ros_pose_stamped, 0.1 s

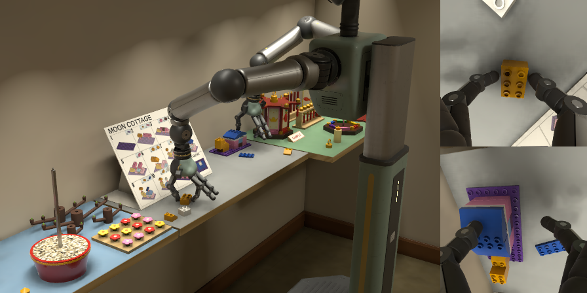R 548 -141 855, 16 0 -99, -99 3 -16, 75, tips 0 -50 144, 23 102 129, 0 43 146, -23 102 129. L 400 489 800, -5 -2 -100, 92 39 -6, 37, tips 0 29 145, 23 -103 129, 0 -26 146, -23 -103 129. Base. Camera -742 1928 1603, 54 -78 -32, -82 -57 0
right_pose: {position: {x: 0.5477, y: -0.1415, z: 0.8546}, orientation: {x: -0.694, y: 0.716, z: -0.057, w: 0.059}}
right_gripper: {position: 0.0749}
right_thumb: {thumb_x: 0.0000, thumb_y: -0.0498, thumb_z: 0.1442}
right_index: {index_x: 0.0230, index_y: 0.1024, index_z: 0.1293}
right_middle: {middle_x: 0.0000, middle_y: 0.0428, middle_z: 0.1465}
right_ring: {ring_x: -0.0230, ring_y: 0.1024, ring_z: 0.1292}
left_pose: {position: {x: 0.4004, y: 0.4895, z: 0.8004}, orientation: {x: -0.550, y: -0.835, z: 0.023, w: 0.018}}
left_gripper: {position: 0.0372}
left_thumb: {thumb_x: 0.0000, thumb_y: 0.0286, thumb_z: 0.1449}
left_index: {index_x: 0.0230, index_y: -0.1027, index_z: 0.1290}
left_middle: {middle_x: 0.0000, middle_y: -0.0263, middle_z: 0.1463}
left_ring: {ring_x: -0.0230, ring_y: -0.1029, ring_z: 0.1289}
base: {forward: 0.0000, left: 0.0000, turn_left: 0.000}

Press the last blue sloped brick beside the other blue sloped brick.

right_pose: {position: {x: 0.5486, y: -0.1404, z: 0.8588}, orientation: {x: -0.700, y: 0.713, z: -0.037, w: 0.035}}
right_gripper: {position: 0.0660}
right_thumb: {thumb_x: 0.0000, thumb_y: -0.0401, thumb_z: 0.1462}
right_index: {index_x: 0.0230, index_y: 0.1030, index_z: 0.1293}
right_middle: {middle_x: 0.0000, middle_y: 0.0432, middle_z: 0.1465}
right_ring: {ring_x: -0.0230, ring_y: 0.1030, ring_z: 0.1291}
left_pose: {position: {x: 0.4018, y: 0.4895, z: 0.8006}, orientation: {x: -0.550, y: -0.835, z: 0.023, w: 0.017}}
left_gripper: {position: 0.0371}
left_thumb: {thumb_x: 0.0000, thumb_y: 0.0286, thumb_z: 0.1450}
left_index: {index_x: 0.0230, index_y: -0.1027, index_z: 0.1292}
left_middle: {middle_x: 0.0000, middle_y: -0.0272, middle_z: 0.1464}
left_ring: {ring_x: -0.0230, ring_y: -0.1029, ring_z: 0.1291}
base: {forward: 0.0004, left: 0.0002, turn_left: 0.001}
